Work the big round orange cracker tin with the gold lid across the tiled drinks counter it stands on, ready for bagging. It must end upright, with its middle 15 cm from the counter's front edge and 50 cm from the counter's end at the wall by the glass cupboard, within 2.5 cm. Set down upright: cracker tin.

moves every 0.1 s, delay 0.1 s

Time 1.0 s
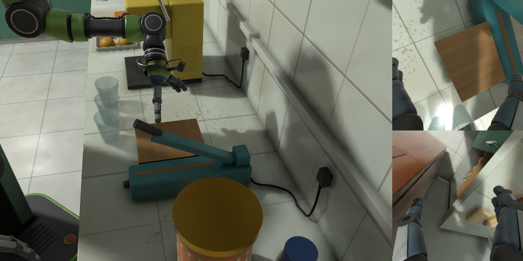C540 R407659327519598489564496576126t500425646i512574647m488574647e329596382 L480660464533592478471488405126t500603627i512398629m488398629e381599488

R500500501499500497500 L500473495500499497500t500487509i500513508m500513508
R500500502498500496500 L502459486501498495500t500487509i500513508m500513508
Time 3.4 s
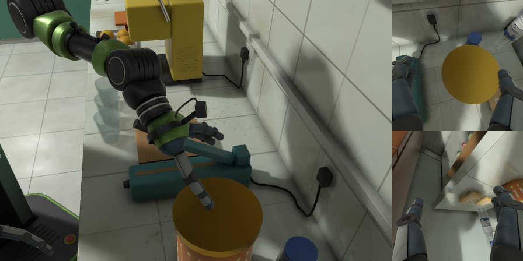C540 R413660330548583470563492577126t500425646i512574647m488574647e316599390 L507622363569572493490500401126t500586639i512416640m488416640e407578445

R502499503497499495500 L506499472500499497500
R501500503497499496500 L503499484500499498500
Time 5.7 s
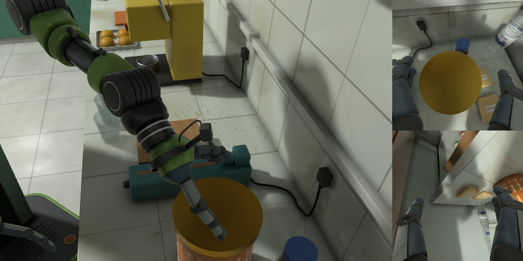C540 R414659331554577466562491578126t500425646i512574647m488574647e313605391 L510622350572569494492500400126t500586639i512416640m488416640e412573434

Re501523500 Le501523500
Re501525500 L499498501e501524499
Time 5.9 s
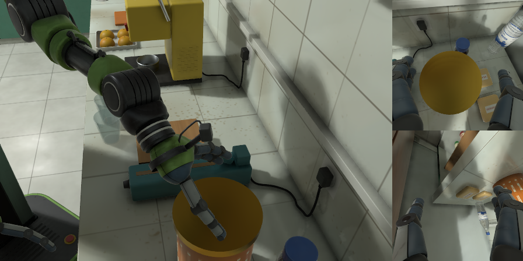C540 R414659331554577466562491578126t500425646i512574647m488574647e312609391 L509622350572569494492500400126t500586639i512416640m488416640e412577435

Re502526499 Le501524499
Re502526499 Le502523498
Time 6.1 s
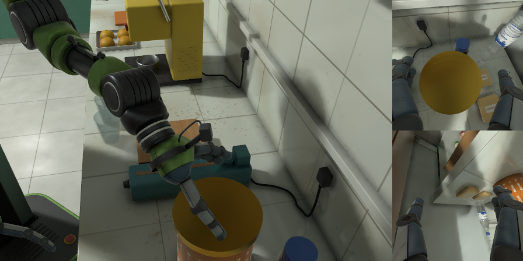C540 R414659331554577466562491578126t500425646i512574647m488574647e312613391 L509622350572569494492500400126t500586639i512416640m488416640e411582435

Re503526499 Le502523498
Re504526499 Le503522498
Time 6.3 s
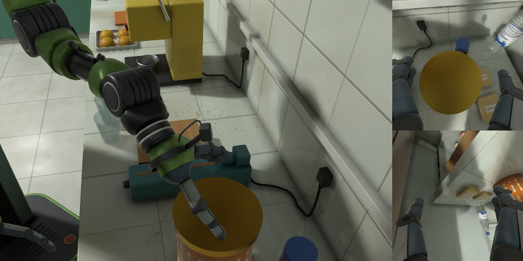C540 R414659331554577466562491578126t500425646i512574647m488574647e312617391 L509622350572569494492500400126t500586639i512416640m488416640e412586435

Re504526498 Le503522497
Re505526498 Le503521497
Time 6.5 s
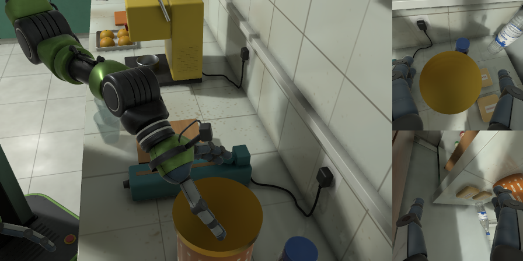C540 R414659331554577466562491578126t500425646i512574647m488574647e312622391 L509622350572569494492500400126t500586639i512416640m488416640e412591435

Re506526498 Le503521497
Re506526498 Le504520497
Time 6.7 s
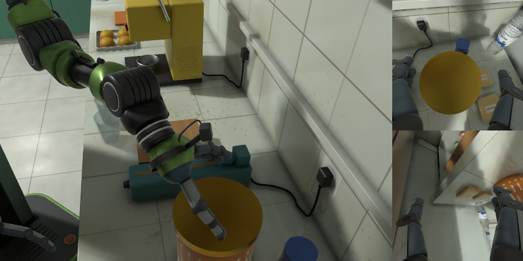C540 R414659331554577466562491578126t500425646i512574647m488574647e313627391 L509621350572569494492500400126t500586639i512416640m488416640e412595434

Re507524498 Le504518496
Re506521498 L499499501e504516497
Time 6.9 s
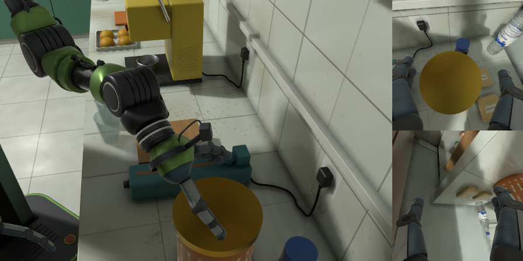C540 R414659331554577466562491578126t500425646i512574647m488574647e314631391 L509622350572569494492500400126t500586639i512416640m488416640e412599434

R499500500e506518498 L499499501e503513497
Re505515498 Le503511497
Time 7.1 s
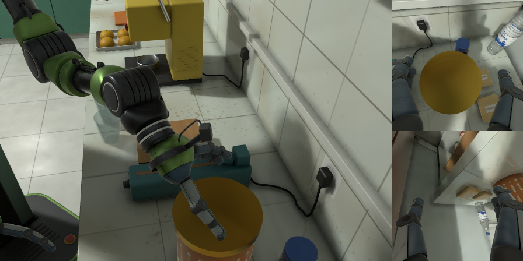C540 R414659331554577466562491578126t500425646i512574647m488574647e315635390 L509622350572569494492500400126t500586639i512416640m488416640e413602433

Re505513498 Le503509497
R500500501 L499500501
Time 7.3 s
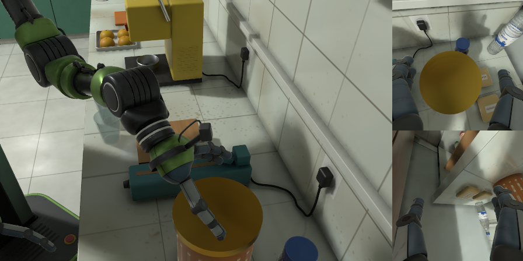C540 R414659331554577466562491578126t500425646i512574647m488574647e315638390 L509622350572569494492500400126t500586639i512416640m488416640e413604433

Re504507499 Le502504498
hold
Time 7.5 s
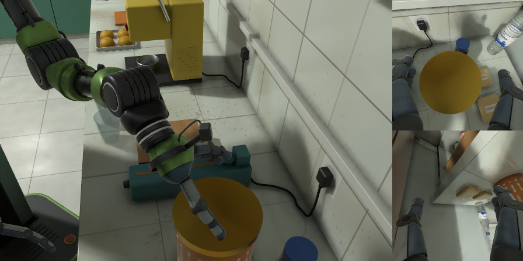C540 R414659331554577466562491578126t500425646i512574647m488574647e316640390 L509622350572569494492500400126t500586639i512416640m488416640e414606433

hold
hold
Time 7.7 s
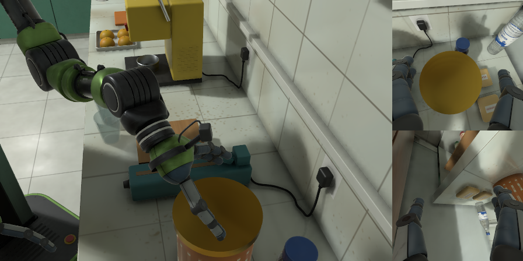C540 R414660331554577466562491578126t500425646i512574647m488574647e316641390 L509622350572569494492500400126t500586639i512416640m488416640e414606432

hold
L509506502500501500500
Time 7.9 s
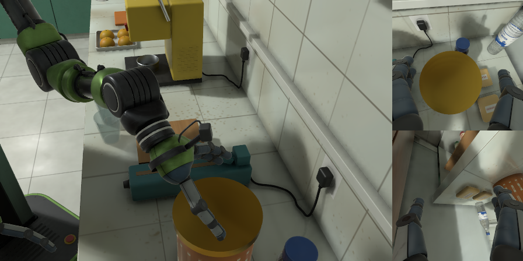C540 R414659331554577466562491578126t500425646i512574647m488574647e316641390 L509622350572569494492500400126t500586639i512416640m488416640e414606432

L518513503
L529521504500502500500
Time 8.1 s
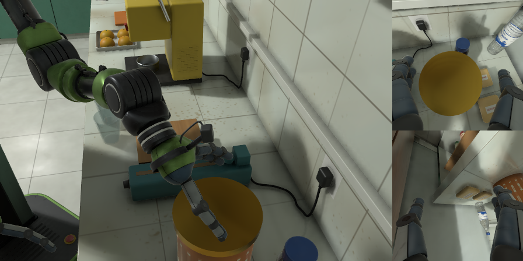C540 R414659331554577466562491578126t500425646i512574647m488574647e316641390 L511623350572569494492501400126t500586639i512416640m488416640e414606432

L533526505499503500500
L535530505499503500500
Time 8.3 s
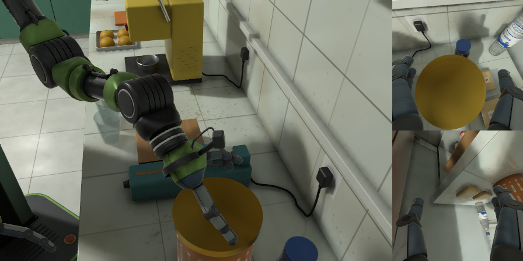C540 R414659331554577466562491578126t500425646i512574647m488574647e316641390 L516627351572569494490501400126t500586639i512416640m488416640e417604433

L533531504499503500500
L527528503
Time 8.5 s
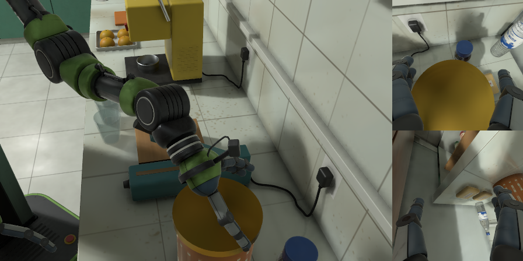C540 R414659331554577466562491578126t500425646i512574647m488574647e316641390 L523632351572569492489500401126t500586639i512416640m488416640e420601433

L518524502500502500500
L506516502
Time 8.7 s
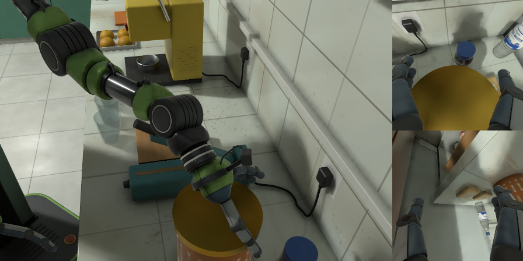C540 R414659331554577466562491578126t500425646i512574647m488574647e316641390 L528637351572569491488500401126t500586639i512416640m488416640e424595432

L495509503
L486504504
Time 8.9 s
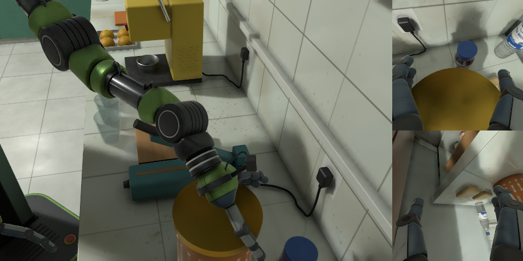C540 R414659331554577466562491578126t500425646i512574647m488574647e316641390 L529640352572569491487500401126t500586639i512416640m488416640e426591431

L479501504500500501500
L472499504500500502500
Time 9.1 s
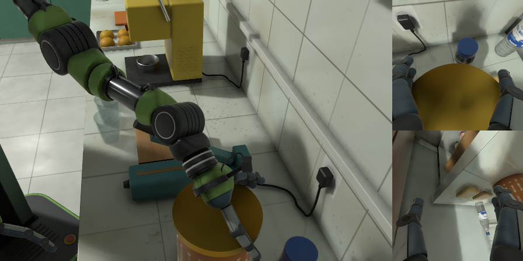C540 R414659331554577466562491578126t500425646i512574647m488574647e316641390 L527641352572569490487500401126t500586639i512416640m488415640e425595432

L465499505500500502500
L456500506500500503500
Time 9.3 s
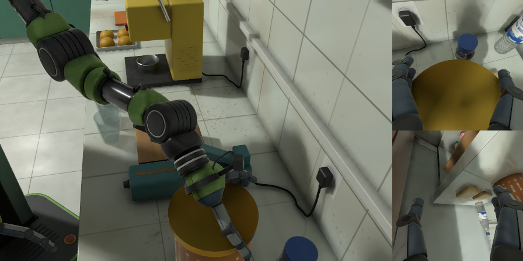C540 R414659331554577466562491578126t500425646i512574647m488574647e316641390 L522641353571570490486500401126t500586639i512416640m488415640e422600434

L449501507500500503500m500501501
L445501508501500503500
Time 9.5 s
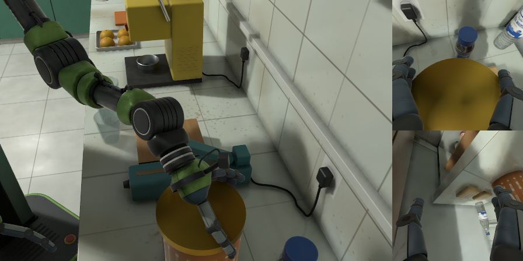C540 R414659331554577466562491578126t500425646i512574647m488574647e316641390 L514641354570571490486500401126t500586639i512416640m488415640e417607436

L444501508501500503500
L444501508501500503500
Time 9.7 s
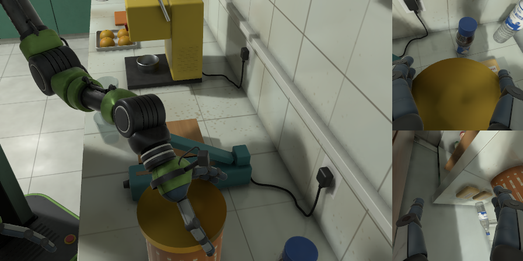C540 R414659331554577466562491578126t500425646i512574647m488574647e316641390 L505641355568572490486500401126t500586639i512416640m488415640e411614439

L445501508501500503500
L450501507501499503500m500502501
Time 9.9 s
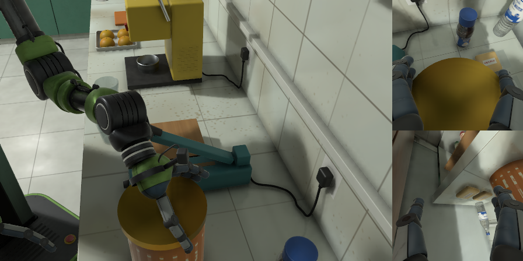C540 R414659331554577466562491578126t500425646i512574647m488574647e316641390 L495641356567573490486500401126t500586639i512416640m488415640e405619441

L457500506t500499500
L467500505500500502500
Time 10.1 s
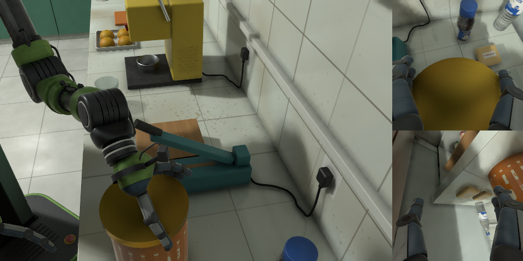C540 R414659331554577466562491578126t500425646i512574647m488574647e316641390 L487641357566575491486500401126t500586639i512416640m488415640e400623443

L476500503
L486500502500500501500
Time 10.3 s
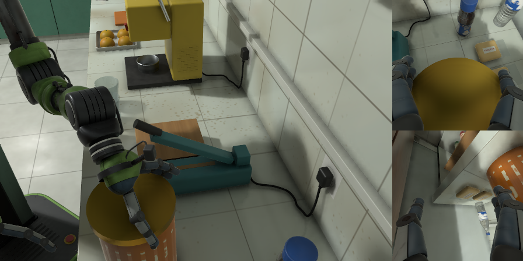C540 R414659331554577466562491578126t500425646i512574647m488574647e316641390 L481641358565575490486499401126t500586639i512416640m488415640e397625445

hold
L497500501t500501500m500502501
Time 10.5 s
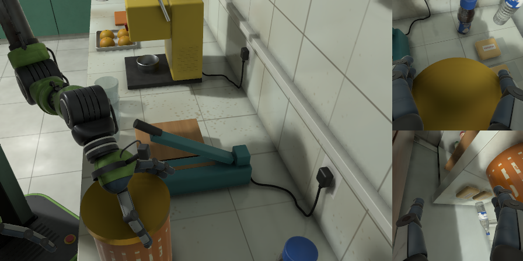C540 R414659331554577466562491578126t500425646i512574647m488574647e316641390 L479641358565576490486499401126t500586639i512416640m488415640e395626446

Lt500497501i500502501m500504502
Lt500495503i500504502m500505503
Li500503502m500504502
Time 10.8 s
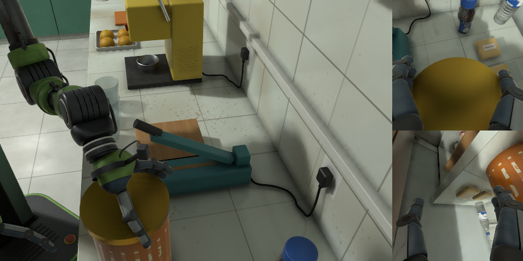C540 R414659331554577466562491578126t500425646i512574647m488574647e316641390 L479641358565576491486499401126t500585639i512416640m488416641e395627446

L499495501t500499501i500500501m500501501
L500486501t500502499i500498499m500499500
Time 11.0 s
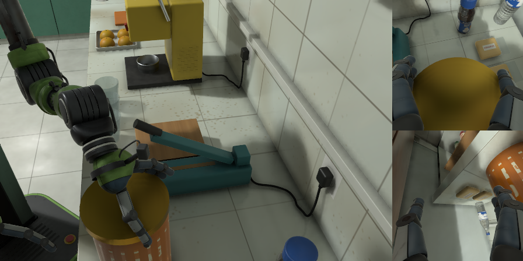C540 R414659331554577466562491578126t500425646i512574647m488574647e316641390 L479641358565576491486499401126t500584640i512418642m488417641e395627446

L499472504t500504497i500496497m500497498
L497458508t500507495i500493495m500493495
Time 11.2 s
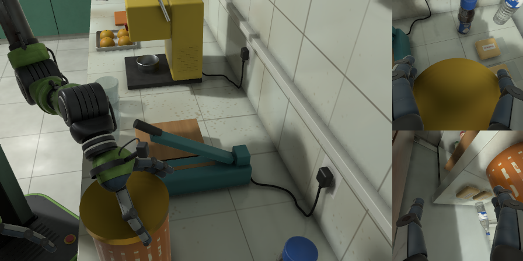C540 R414660331554577466562491578126t500425646i512574647m488574647e316641390 L479639358564576491486499401126t500585640i512417641m488416641e395626446

L490451515t500515489i500484489m500484489
L482451522t500515489i500483489m500483489
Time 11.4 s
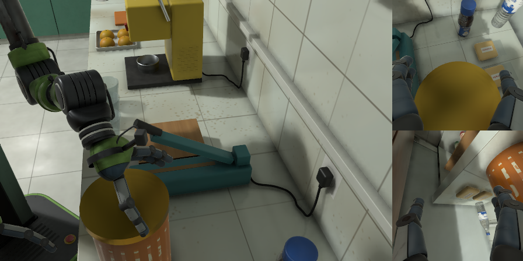C540 R414660331554577466562491578126t500425646i512574647m488574647e316641390 L479631360565576490486499401126t500589637i512413638m488413639e396626445

L475458528
L469465533
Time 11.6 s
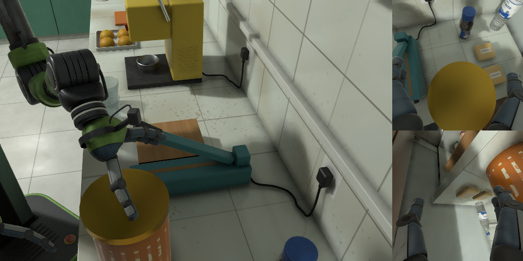C540 R414660331554577466562491578126t500425646i512574647m488574647e316641390 L475623363565576490486499401126t500598630i512401631m488401631e396625445

L468472533t500504497
L470480530
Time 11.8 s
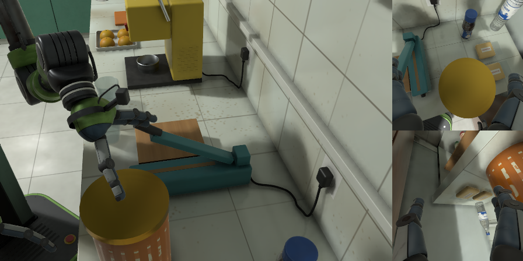C540 R414659331554577466562491578126t500425646i512574647m488574647e316641390 L470617369565575490486499401126t500600629i512398629m488398629e395627446

L477487523
L485493515
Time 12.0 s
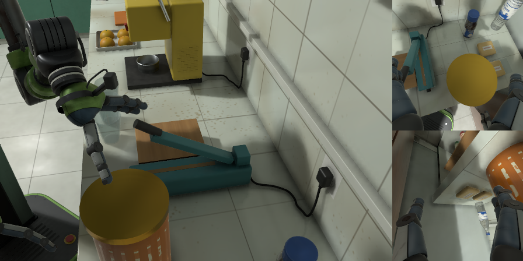C540 R414659331554577466562491578126t500425646i512574647m488574647e316641390 L465614374565575490486499401126t500602627i512398629m488398629e393629448

L492496508
hold
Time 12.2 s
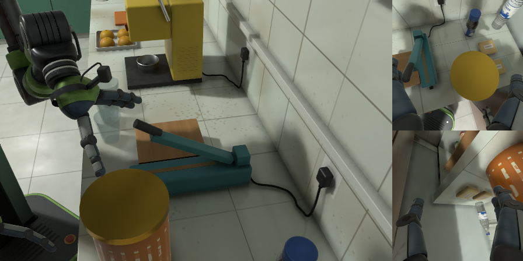C540 R414659331554577466562491578126t500425646i512574647m488574647e316641390 L463613376565575490486499401126t500603627i512398629m488398629e392630450

hold
hold
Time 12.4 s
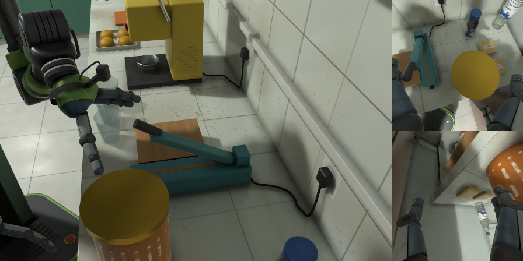C540 R414660331554577466562491578126t500425646i512574647m488574647e316641390 L462612377565576490486499401126t500603627i512398629m488398629e391630450

hold
hold
